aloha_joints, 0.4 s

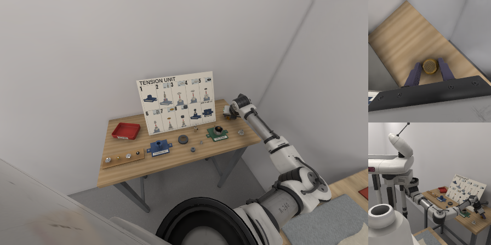R joints 51 77 -83 93 59 -69 -146, 907 -34 19, 55 8 -83, 14 -99 0, 44. Torso joints 642. Base. Head 21 45. Camera 246 29 555, 66 25 -71, 36 -93 0
[0.897, 1.339, -1.442, 1.618, 1.028, -1.203, -2.552, 0.40, 0.642, 0.000, 0.000, 0.000, 0.369, 0.789]

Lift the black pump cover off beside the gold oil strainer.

[0.916, 1.380, -1.396, 1.676, 1.079, -1.258, -2.555, 0.40, 0.642, 0.000, 0.000, 0.000, 0.369, 0.789]
